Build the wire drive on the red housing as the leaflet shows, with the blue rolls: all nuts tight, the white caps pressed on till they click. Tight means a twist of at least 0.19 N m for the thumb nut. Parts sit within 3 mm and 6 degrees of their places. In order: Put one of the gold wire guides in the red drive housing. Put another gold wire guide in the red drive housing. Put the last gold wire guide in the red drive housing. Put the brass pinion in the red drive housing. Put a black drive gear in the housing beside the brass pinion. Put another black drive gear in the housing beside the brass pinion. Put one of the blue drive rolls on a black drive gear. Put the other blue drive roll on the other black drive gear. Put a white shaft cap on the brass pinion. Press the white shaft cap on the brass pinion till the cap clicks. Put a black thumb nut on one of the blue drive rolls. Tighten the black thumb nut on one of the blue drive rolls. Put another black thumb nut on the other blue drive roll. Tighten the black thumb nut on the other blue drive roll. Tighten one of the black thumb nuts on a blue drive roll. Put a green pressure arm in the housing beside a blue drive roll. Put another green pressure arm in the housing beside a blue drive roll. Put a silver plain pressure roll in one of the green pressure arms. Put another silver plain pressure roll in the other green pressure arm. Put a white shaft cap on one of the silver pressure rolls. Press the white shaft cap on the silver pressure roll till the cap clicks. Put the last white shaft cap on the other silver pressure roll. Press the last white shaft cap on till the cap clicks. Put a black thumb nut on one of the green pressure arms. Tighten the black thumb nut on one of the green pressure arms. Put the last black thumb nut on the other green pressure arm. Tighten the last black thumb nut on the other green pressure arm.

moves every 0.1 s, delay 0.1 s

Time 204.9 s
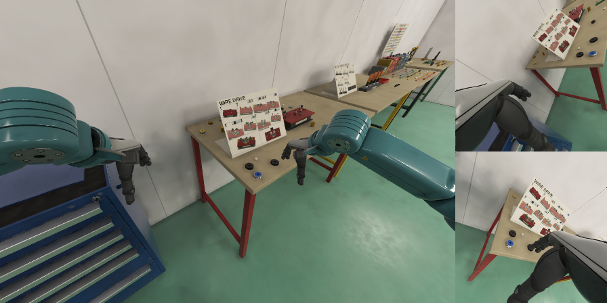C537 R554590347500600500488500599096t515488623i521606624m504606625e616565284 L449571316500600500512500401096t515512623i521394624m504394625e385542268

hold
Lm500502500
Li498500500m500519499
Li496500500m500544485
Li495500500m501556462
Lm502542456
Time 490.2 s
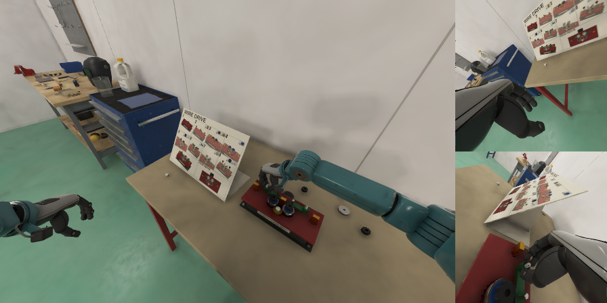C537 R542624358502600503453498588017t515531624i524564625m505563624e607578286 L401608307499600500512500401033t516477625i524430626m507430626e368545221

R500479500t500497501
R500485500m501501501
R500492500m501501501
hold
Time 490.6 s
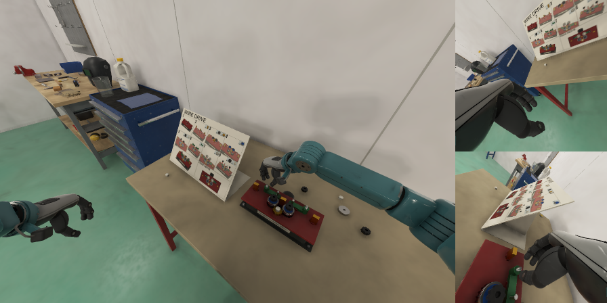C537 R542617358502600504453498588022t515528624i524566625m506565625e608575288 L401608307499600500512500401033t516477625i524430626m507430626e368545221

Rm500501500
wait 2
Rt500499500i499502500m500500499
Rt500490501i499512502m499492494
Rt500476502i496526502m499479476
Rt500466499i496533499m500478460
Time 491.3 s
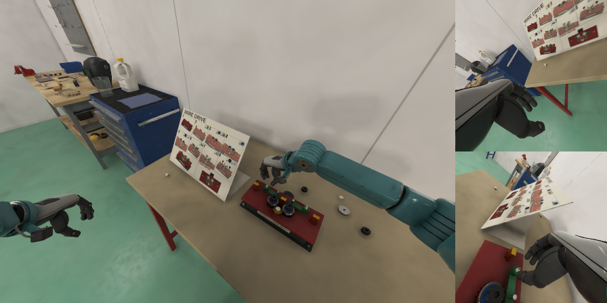C537 R542617358502600503453498588025t515526625i523569626m506564624e608574288 L401608307499600500512500401033t516477625i524430626m507430626e368545221

Rt500469497i493527496m501487460
Rm501498477
Rm500500490
Ri498502499m500500495
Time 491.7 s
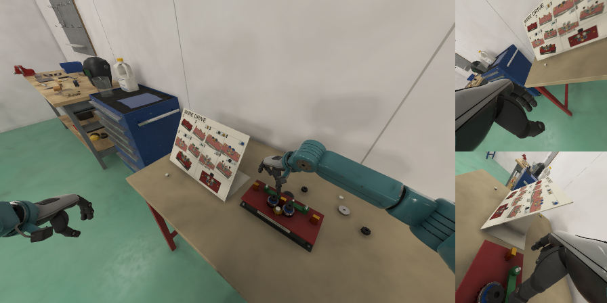C537 R542617358502600503453498588068t515490624i517603624m506543580e608574288 L401608307499600500512500401033t516477625i524430626m507430626e368545221

Ri499501500m500500496
hold
R502500500t501503501i500490502
R510500498t500508501i500488502
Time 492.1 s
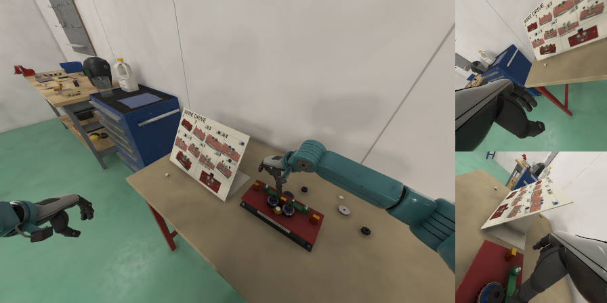C537 R542617358502600503453498588072t515488623i515606624m506543575e608574288 L401608307499600500512500401033t516477625i524430626m507430626e368545221

R521501496t500511501i500489501e515492491
R534502494500499500500t500513501i500490500
R544502492t500512500i500489500
R551503491499499500500t500512500i500489500
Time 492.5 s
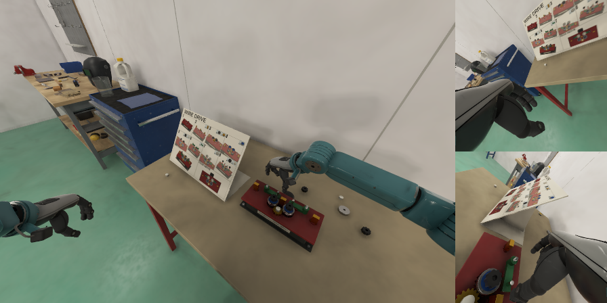C537 R550617357502600504453498588053t515499624i515592626m506543574e614572284 L401608307500600500512500401033t516477625i524430626m507430626e368545221

R553503491499498500500t500511500i500495500
R554504491499498501500t500504500i500496500
R554504491499499501500t500503500i500497500
R554506490499499500500t500503500i500497500
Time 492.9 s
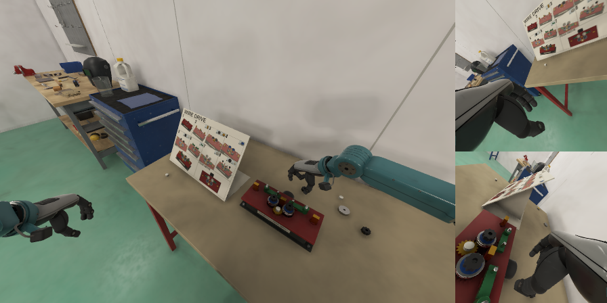C537 R572618353501600503451498587036t515511625i515582626m506543574e625565272 L401608307500600500512500401033t516477625i524430626m507430626e368545221

R554507490499499500500
R553507491499498501500t500502500i500497500
R553508491t501508499i501489499m500500498
R552512491499499500500t500502500i500497500m500501500
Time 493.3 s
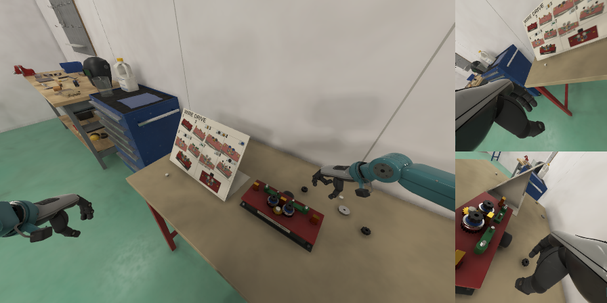C537 R594621349500600501449499586032t515514625i515579626m506543574e632558263 L401608307500600500512500401033t516477625i524430626m507430626e368545221

R550516491499499500500t500499500i500503500
R544521492499499500500i499506500m500500501
R535525493499499500500t500498500
R520524496
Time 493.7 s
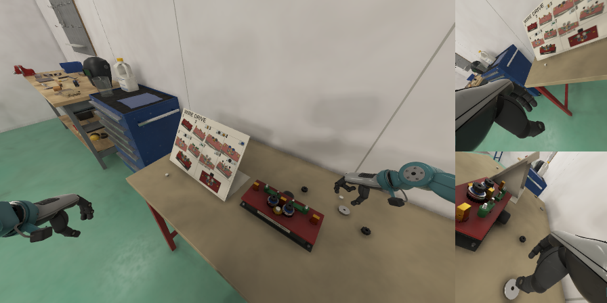C537 R615627346499600500448499585030t515515624i515578625m506544574e634556259 L401608307500600500512500401033t516477625i524430626m507430626e368545221

R508519498
R501511500
hold
R500501500
